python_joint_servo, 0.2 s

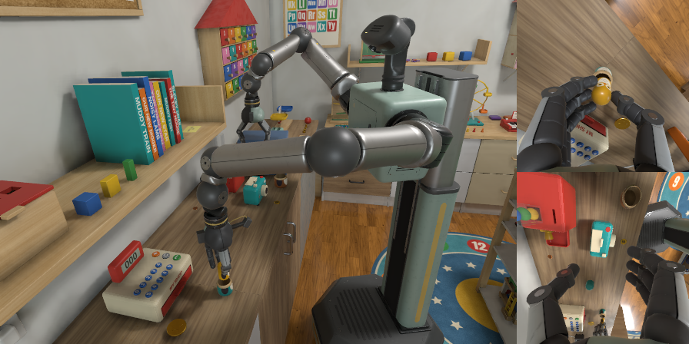R joints 145 39 -133 114 -69 35 -14, 489 -238 1024, 1 1 -100, -99 17 -1, 71, tips 0 -45 145, 23 44 146, 0 44 146, -23 44 146. L joints 108 35 -119 79 -73 18 61, 623 285 862, 1 -3 -100, -31 95 -3, 25, tips 0 20 144, 23 -17 145, 0 -23 147, -23 -17 145. Torso joints 644. Base. Camera 541 959 1464, -5 -90 -43, -100 8 -6
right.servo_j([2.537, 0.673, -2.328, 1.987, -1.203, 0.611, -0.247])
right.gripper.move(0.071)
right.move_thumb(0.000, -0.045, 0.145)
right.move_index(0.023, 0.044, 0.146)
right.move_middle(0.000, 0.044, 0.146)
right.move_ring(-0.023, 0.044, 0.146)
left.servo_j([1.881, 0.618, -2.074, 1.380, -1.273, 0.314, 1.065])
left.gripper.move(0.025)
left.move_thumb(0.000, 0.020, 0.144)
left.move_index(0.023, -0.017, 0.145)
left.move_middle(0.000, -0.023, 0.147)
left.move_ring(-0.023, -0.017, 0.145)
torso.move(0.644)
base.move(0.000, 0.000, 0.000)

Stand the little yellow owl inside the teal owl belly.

right.gripper.move(0.072)
right.move_thumb(0.000, -0.046, 0.145)
left.servo_j([1.882, 0.618, -2.075, 1.381, -1.273, 0.314, 1.063])
left.gripper.move(0.010)
left.move_thumb(0.000, 0.015, 0.142)
left.move_index(0.023, -0.016, 0.145)
left.move_middle(0.000, -0.014, 0.144)
left.move_ring(-0.023, -0.016, 0.145)
